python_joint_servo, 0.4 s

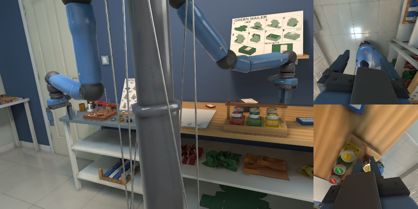R joints 104 30 63 0 -94 -14, -46 -734 960, 0 0 -100, -100 0 0, 27. L joints 31 -7 111 0 -104 0, 345 375 946, 0 0 -100, 52 -86 0, 94. Torso joints 830. Base. Camera -855 252 1284, 91 -32 -26, -34 -94 -7
right.servo_j([1.811, 0.529, 1.106, 0.001, -1.639, -0.244])
right.gripper.move(0.027)
left.servo_j([0.543, -0.124, 1.933, 0.001, -1.810, -0.001])
left.gripper.move(0.094)
torso.move(0.830)
base.move(0.000, 0.000, 0.000)

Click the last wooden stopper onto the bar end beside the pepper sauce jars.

right.servo_j([1.810, 0.531, 1.235, 0.001, -1.768, -0.236])
right.gripper.move(0.081)
